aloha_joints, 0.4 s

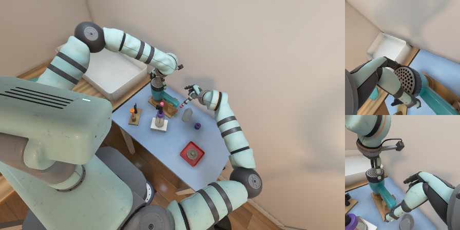R joints 85 51 -65 90 -95 53 -159, 562 -15 235, -27 50 -82, 88 48 0, 61, tips 13 -11 103, 13 89 104, 5 36 62. L joints 121 40 -117 80 135 -98 164, 568 157 185, -3 -17 -98, -18 -97 18, 81, tips 13 13 102, 18 -85 106, 3 -82 105. Torso joints 230. Base. Camera 128 -181 835, 45 21 -87, 61 -78 13
[2.107, 0.691, -2.044, 1.404, 2.351, -1.714, 2.868, 1.00, 0.013, 0.013, 0.102, 0.018, -0.085, 0.106, 0.003, -0.082, 0.105, 1.488, 0.894, -1.127, 1.563, -1.655, 0.932, -2.771, 0.76, 0.013, -0.011, 0.103, 0.013, 0.089, 0.104, 0.005, 0.036, 0.062, 0.230, 0.000, 0.000, 0.000]

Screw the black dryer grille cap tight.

[2.067, 0.784, -1.956, 1.529, 2.123, -1.621, 2.595, 0.71, 0.013, -0.023, 0.105, 0.017, -0.062, 0.107, 0.004, -0.068, 0.105, 1.488, 0.893, -1.127, 1.563, -1.656, 0.932, -2.770, 0.76, 0.013, -0.011, 0.103, 0.013, 0.090, 0.104, 0.005, 0.036, 0.061, 0.230, 0.000, 0.000, 0.000]
